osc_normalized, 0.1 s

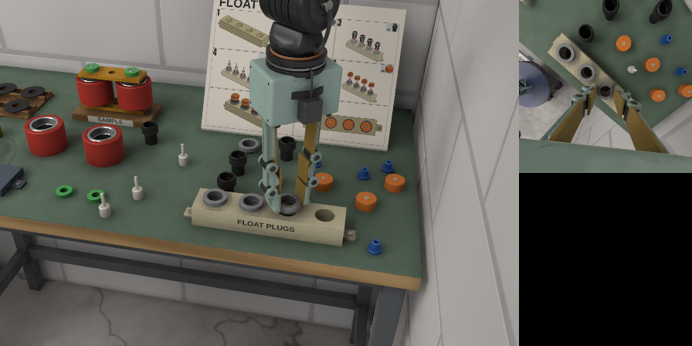R 691 -493 79, -1 0 -100, 58 -82 0, 42. Base. Camera -65 -571 661, 80 14 -58, 18 -98 2

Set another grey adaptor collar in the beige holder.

[0.000, -0.001, -0.015, 0.000, 0.000, 0.000, 0.60, 0.000, 0.000, 0.000]
